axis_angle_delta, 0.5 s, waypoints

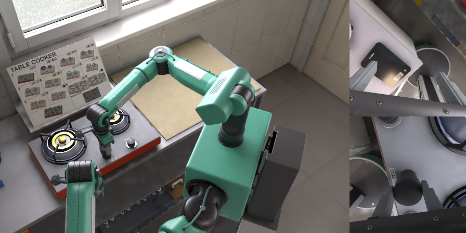R 569 -41 126, -1 0 -100, 85 -53 -1, 48. L 406 312 322, 0 0 -100, 0 -100 0, 110. Base. Camera -18 764 1428, 22 -63 -75, -93 -36 3

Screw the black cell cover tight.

right position: 0.0 -0.1 0.0; rotation: -0.03 0.00 -1.00 18.7; gripper: 4.2
left position: 0.0 0.0 0.0
base: 0.0 0.0 0.0
